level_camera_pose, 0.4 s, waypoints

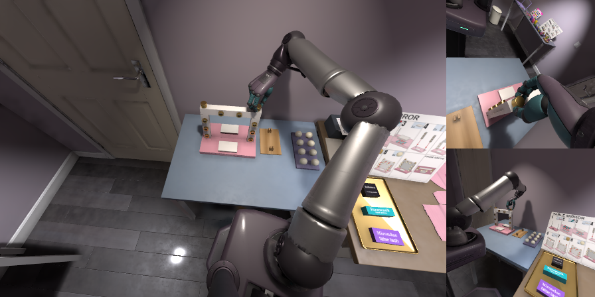R 146 482 508, -2 100 -2, -83 -2 -56, 19, tips 15 30 125, 24 65 126, 6 63 125, -10 42 56, -22 41 51. Base. Camera 745, 0 85 53, 100 0 0
R537620377498600498417498444019t500500500i500500500m500500500r500500500l500500500 B500500500

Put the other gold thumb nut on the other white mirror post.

R536620376499600500417499444006t501509498i499496500m500498499r500498508l501498507
